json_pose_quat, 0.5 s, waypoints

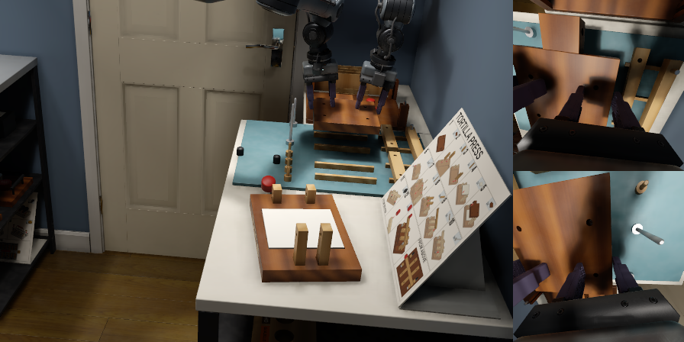R 346 88 128, 11 9 -99, -78 -61 -15, 51. L 460 161 128, -13 -7 -99, 87 47 -15, 51. Base. Camera 1186 -1433 759, -51 74 -45, 81 59 5
{"right": {"position": [0.346, 0.088, 0.128], "rotation": [0.067, -0.896, 0.438, -0.031], "gripper": 0.051}, "left": {"position": [0.460, 0.161, 0.128], "rotation": [0.040, -0.512, -0.856, 0.063], "gripper": 0.051}, "base": [0.000, 0.000, 0.000]}

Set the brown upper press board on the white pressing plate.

{"right": {"position": [0.356, 0.092, 0.132], "rotation": [0.085, -0.896, 0.434, -0.043], "gripper": 0.046}, "left": {"position": [0.451, 0.153, 0.127], "rotation": [0.049, -0.521, -0.848, 0.081], "gripper": 0.046}, "base": [0.024, -0.073, 0.000]}
